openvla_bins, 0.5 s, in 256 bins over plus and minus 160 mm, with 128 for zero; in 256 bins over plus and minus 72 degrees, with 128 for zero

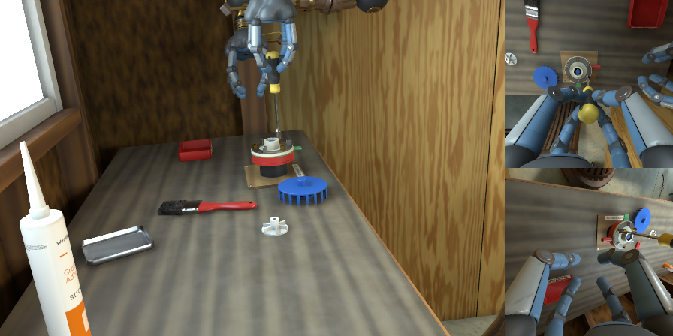R -4 -230 1417, 10 99 -11, -68 -1 -73, 53, tips 0 -36 178, 37 0 179, 0 36 179, -36 0 179. L 53 -261 1228, 6 94 34, -76 -18 62, 26, tips 0 22 178, 21 0 177, 0 -23 177, -21 0 177. Base. Camera 1383, -9 -94 -32

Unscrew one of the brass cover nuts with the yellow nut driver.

128 128 128 128 128 128 69 128 128 128 128 128 128 128 128 128 128 128 128 128 129 129 127 131 128 14 128 128 128 128 128 128 128 128 128 128 128 128 128 128 128
